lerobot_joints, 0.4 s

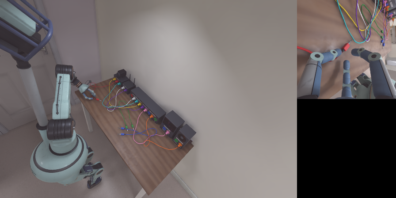R joints -64 59 79 131 -79 31, 333 376 843, 43 -64 -64, -56 -74 37, 29, tips 0 -23 146, 19 11 146, -20 11 147. Torso joints 269. Base. Camera -31 -554 1889, 56 41 -72, 72 -67 18
{"j1.pos": -63.5, "j2.pos": 59.1, "j3.pos": 79.2, "j4.pos": 130.6, "j5.pos": -78.6, "j6.pos": 31.4, "grip.pos": 20, "thumb_x.pos": 0.0, "thumb_y.pos": -22.6, "thumb_z.pos": 146.4, "index_x.pos": 19.3, "index_y.pos": 11.1, "index_z.pos": 146.4, "middle_x.pos": -19.5, "middle_y.pos": 11.4, "middle_z.pos": 146.5, "t1.pos": 269.2, "forward.pos": 0.0, "left.pos": 0.0, "turn_left.pos": 0.0}

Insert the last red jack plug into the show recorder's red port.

{"j1.pos": -60.5, "j2.pos": 59.2, "j3.pos": 81.8, "j4.pos": 128.4, "j5.pos": -75.5, "j6.pos": 32.6, "grip.pos": 20, "thumb_x.pos": 0.0, "thumb_y.pos": -22.2, "thumb_z.pos": 146.5, "index_x.pos": 19.1, "index_y.pos": 10.7, "index_z.pos": 146.5, "middle_x.pos": -19.2, "middle_y.pos": 11.5, "middle_z.pos": 146.6, "t1.pos": 269.2, "forward.pos": 0.2, "left.pos": 0.0, "turn_left.pos": 0.0}
